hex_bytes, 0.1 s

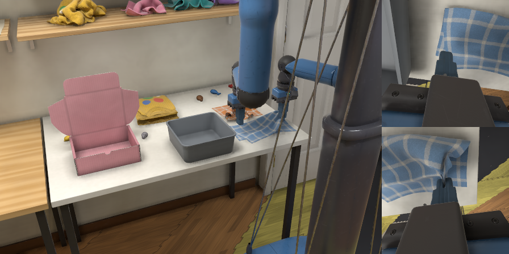R 368 737 1441, 0 100 1, 93 0 37, 2. L 180 732 1382, 0 100 0, 93 0 37, 0. Base. Camera 1584, -1 48 88, 100 3 0

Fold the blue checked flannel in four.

800800800800800800FDE7E5812813800800800F4D800800800
